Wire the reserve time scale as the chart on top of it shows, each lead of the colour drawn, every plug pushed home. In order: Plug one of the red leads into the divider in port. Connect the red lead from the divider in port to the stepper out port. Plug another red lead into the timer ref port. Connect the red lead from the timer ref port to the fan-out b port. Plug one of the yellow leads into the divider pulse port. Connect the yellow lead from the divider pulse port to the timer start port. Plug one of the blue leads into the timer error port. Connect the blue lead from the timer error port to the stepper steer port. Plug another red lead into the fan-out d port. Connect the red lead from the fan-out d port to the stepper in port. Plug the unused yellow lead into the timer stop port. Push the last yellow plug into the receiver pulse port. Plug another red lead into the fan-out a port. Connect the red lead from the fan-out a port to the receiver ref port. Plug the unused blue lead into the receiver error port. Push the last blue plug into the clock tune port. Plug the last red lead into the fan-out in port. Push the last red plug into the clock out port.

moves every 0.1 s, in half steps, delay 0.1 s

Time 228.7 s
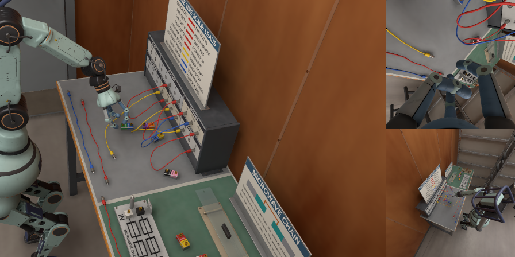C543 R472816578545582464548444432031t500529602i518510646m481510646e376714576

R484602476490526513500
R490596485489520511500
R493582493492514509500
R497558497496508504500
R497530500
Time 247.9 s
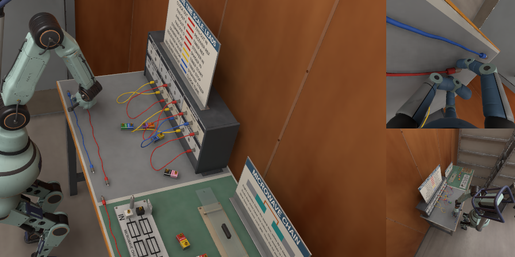C543 R426850643479582553470443576034t500528601i521509644m479512644e404722590

hold
hold
hold
R504500499500488500500
R507500499500478500500
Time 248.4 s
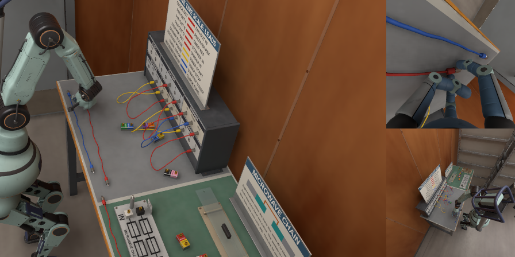C543 R426850643478582553469443576031t500528602i519510646m482511647e404722590

R510500498500474500500
R507500499500474500500
R504500499
R501500499500496500500
hold
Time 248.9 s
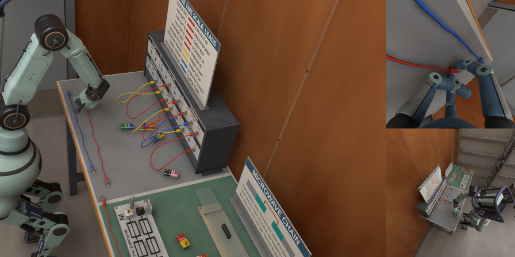C543 R428850643469582548455443569031t500528602i519510646m482511647e408724592

hold
Ri492496500m508495500
Ri482490490m518490490
Ri482490490m518490490
Ri483491488m517490488
Ri481494488m518494488
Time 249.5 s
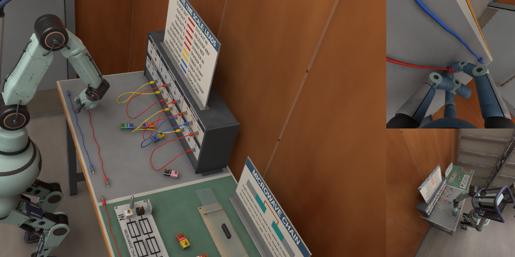C543 R428850643469582548455443569018t500528602i511503643m489503643e408724592

Ri480497488m519496488
Rt500500499
Rt500500498i481498489m519498489
hold
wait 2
R500490500
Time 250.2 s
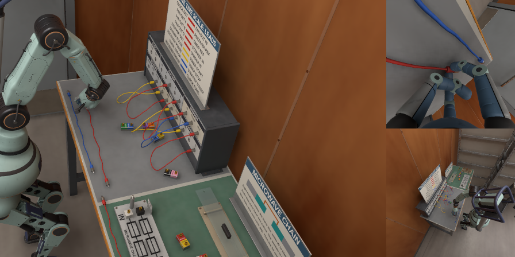C543 R428850643469582548455443569017t500528600i511501642m489502643e408724592

R501474501499502499500
R501456501496508496500
R503442500494514494500
R508422500493522493500
R516404501493528490500
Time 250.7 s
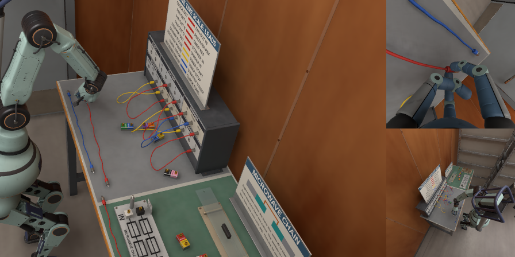C543 R429839643475584548459446574017t500528600i511501642m489501643e399719588

R524404501494530489500
R531408500494534489500
R538418501496536490500
R544424501499536493500
R548434502500536494500
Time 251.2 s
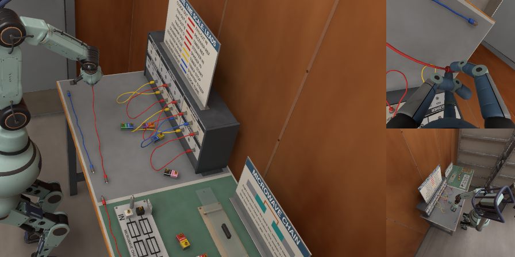C543 R437814643499588547480454586017t500528600i511501642m489501643e377714575

R552440504500536494500
R555448504500536497500
R559452502501536499500
R561460501501536499500
R564466501501536499500
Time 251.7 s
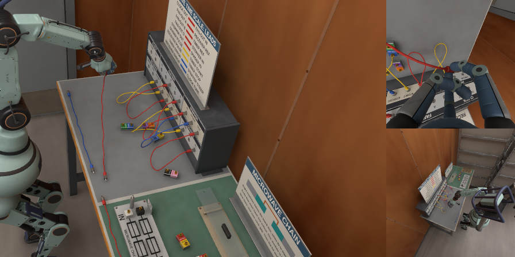C543 R453799643517588545509454588017t500528600i511501642m489501643e373714572

R565470502501536499500
R565472502503536500500
R565474502503538500500
R567476504503538500500
R568480505506536500500
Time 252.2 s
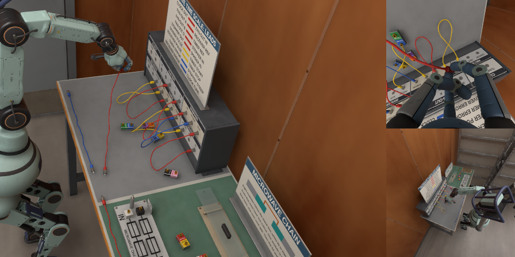C543 R471791643531587538538452579017t500528600i511501642m489501643e379714576

R569484504506536500500
R571488505506538500500
R571496508506538500500
R568510511504536501500
R562526514504536504500
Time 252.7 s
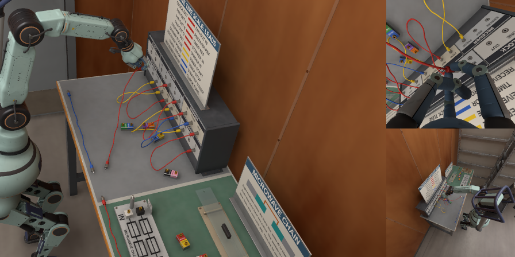C543 R490788644541586530563450559017t500528600i511501642m489501643e390716583

R555546518504536504500
R548558519503534506500
R540552519503526506500
R534540517503518503500
R527524512501510501500
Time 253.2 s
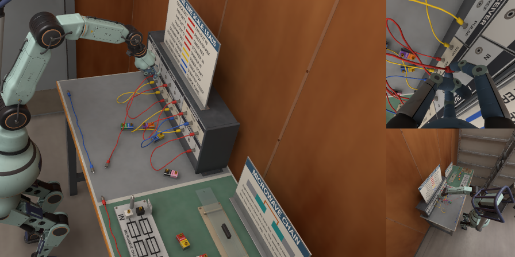C543 R504800649544588520580452537017t500528600i511501642m489501643e404722592

R520512508
R510506504
R504500501
hold
hold
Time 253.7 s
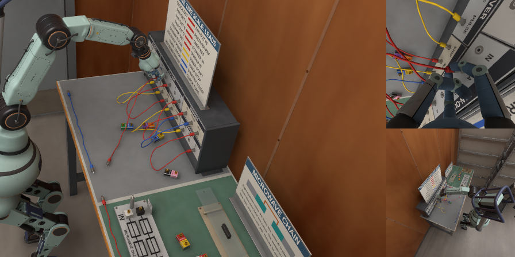C543 R508803650544588519581452534017t500528600i511501642m489501643e409725595

hold
hold
hold
hold
hold
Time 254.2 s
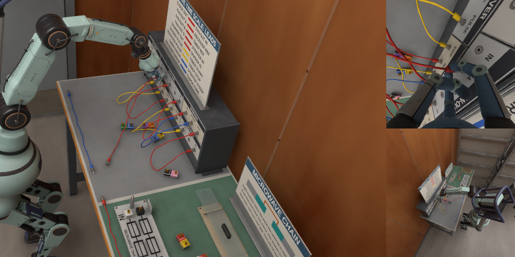C543 R508803650544588519581452534017t500528600i511501642m489501643e409725595

R501500501
R504500504499500501500
R509500506
R513500507
R513498507
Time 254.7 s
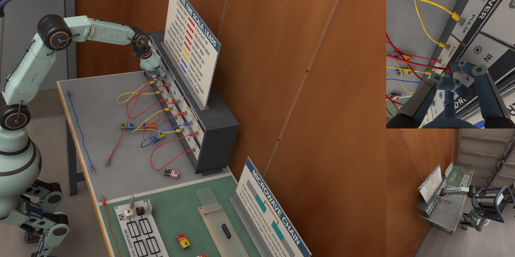C543 R509803651543588518581453534017t500528600i511501642m489501643e410726596

R511498506499500501500
R514500506
R514502506
R511500506
hold
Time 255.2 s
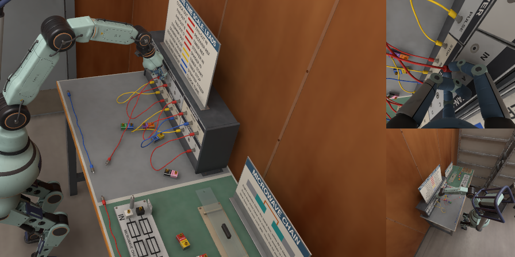C543 R512802652542589517582454535017t500528600i511498641m490498641e413728598

hold
hold
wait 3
R509502503
R511500503
R514500506
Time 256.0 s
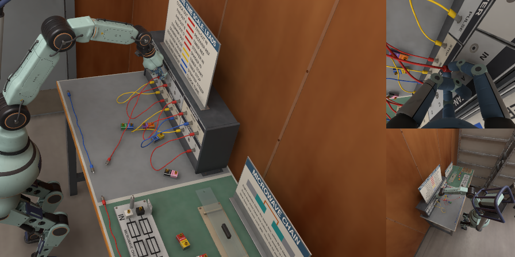C543 R512802652542589517582454535017t500528600i511497641m490497641e413728598

R516502507
R516504507
R514504506
R516502507
R516502507t500500502
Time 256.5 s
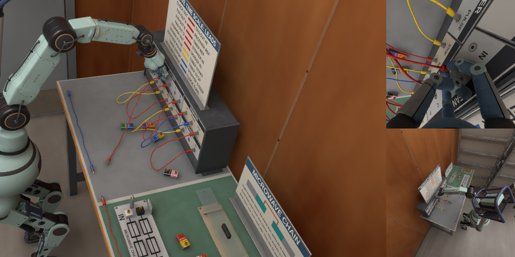C543 R513802652542589517582455535019t500528600i511494639m490494639e415729599

R517502506
R514500506t500500499
R514500506t500498496
Rt500497498
R504500501t500498497
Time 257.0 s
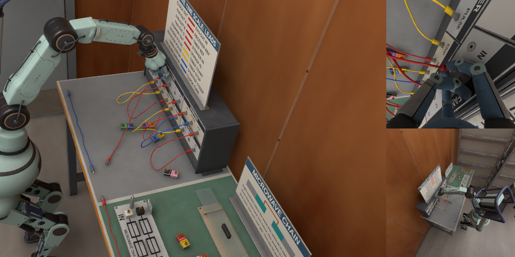C543 R514803653542589517582454535019t500527599i511493639m490493639e415730599

R494502497
R489502494
R489502494
R493502496
hold
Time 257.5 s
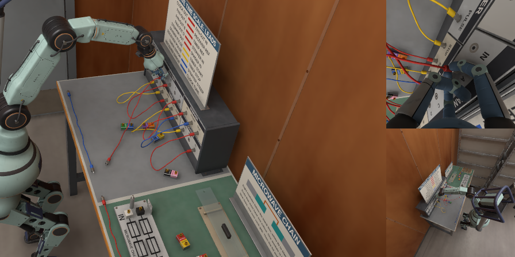C543 R513803652542589518582454535015t500525596i511500642m490500642e413728598

hold
hold
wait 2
Rt500502503i493500496m506501497
Ri508505499m492505499
Rt500502503
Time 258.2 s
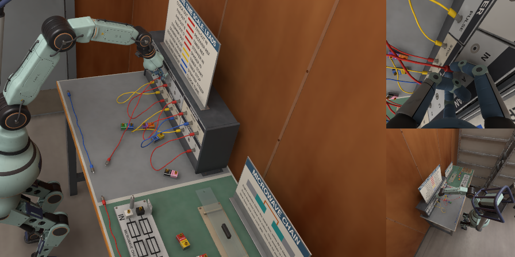C543 R512803652542589518582454535015t500525597i511501642m490501642e413728598

Rt500502502i509504498m491504498
Rt500501502i509506501m490506502
Rt500501502i503505504m496505504
Rt500500502i497503504m502503504
Ri495501503m504501503
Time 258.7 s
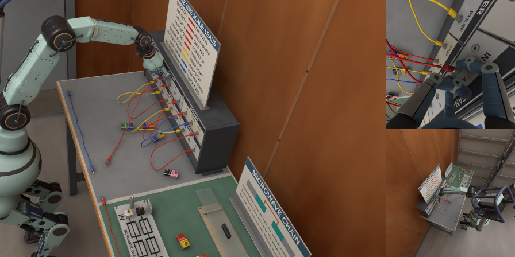C543 R512803652542589518582454535034t500528601i522509642m478509642e413728598

Ri497500503m503500503
hold
hold
hold
R491484497
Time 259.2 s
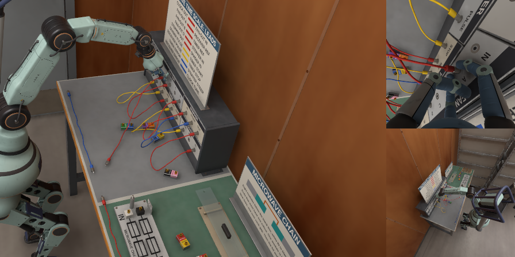C543 R512803652542589518582454535031t500528603i518510647m482510647e413728598

R482468493500502500500
R467452485504510501500
R456446476507520501500
R456452462509528503500
R463466449509532506500
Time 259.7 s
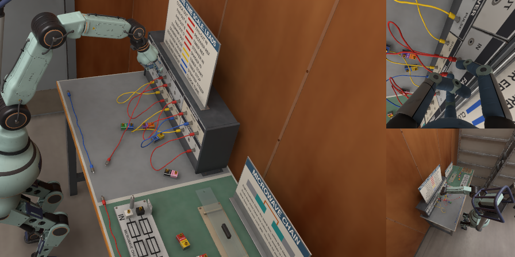C543 R504792648544588517585453524031t500528602i518510647m482510647e406723593

R471478438509536506500
R475486437507536504500
R478490437504536504500
R481492437504536504500
R482494438504538504500
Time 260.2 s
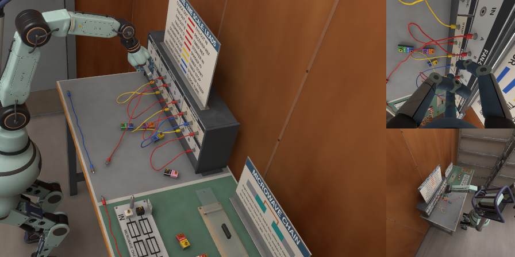C543 R497788631545589508589456492030t500528602i518510647m482510647e395718585

R482496438504538504500
R482498441506536503500
R484498439504536501500
R484500439504538501500
R484502439504538501500
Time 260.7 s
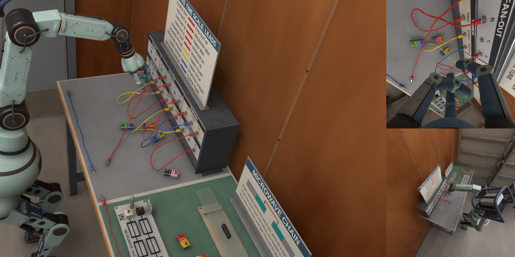C543 R492787614544590498581459459030t500528603i518510647m482510647e387715581

R484506442501536501500
R484508442501536501500
R483512444501538501500
R483516444500538503500
R481522445500536503500
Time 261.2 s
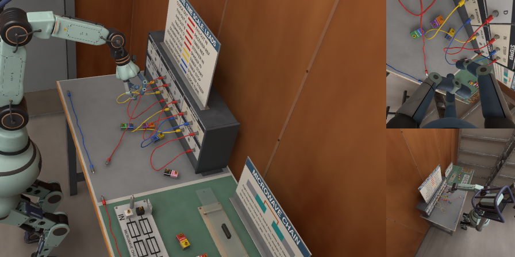C543 R487789598540591486562462432030t500528602i518510647m482510647e382715579

R481526448501536504500
R481530451499538504500
R481534451497538506500
R481540453497538506500
R480544458497536506500
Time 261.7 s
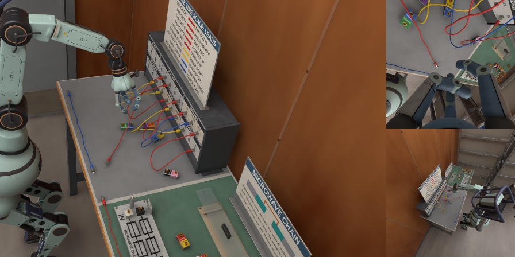C543 R481797583529592473536464414030t500528602i518510647m482510647e382715579

R478550462496536507500
R480554463493536507500
R481558468492534509500
R481560470492534509500
R481564470490536507500
